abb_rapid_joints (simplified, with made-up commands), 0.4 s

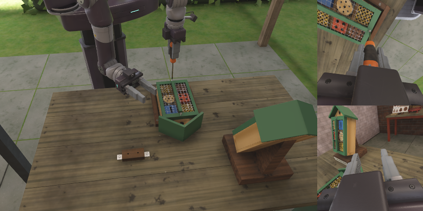R joints -15 41 81 62 0 -91 0, 506 -69 219, 96 26 -5, 26 -97 0, 46. L joints -10 18 36 111 0 16 -88, 356 136 235, -1 0 -100, -99 14 1, 27. Torso joints 872. Base. Camera 1026 -342 763, -60 36 -71, 52 86 0
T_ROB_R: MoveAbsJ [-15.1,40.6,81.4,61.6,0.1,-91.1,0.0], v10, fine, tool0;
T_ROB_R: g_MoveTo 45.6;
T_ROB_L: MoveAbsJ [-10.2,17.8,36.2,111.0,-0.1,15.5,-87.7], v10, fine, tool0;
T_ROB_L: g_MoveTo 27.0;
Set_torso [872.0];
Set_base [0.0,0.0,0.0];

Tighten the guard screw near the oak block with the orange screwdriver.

T_ROB_L: MoveAbsJ [-10.5,17.5,36.4,110.8,-0.4,15.3,-36.7], v10, fine, tool0;
T_ROB_L: g_MoveTo 17.4;
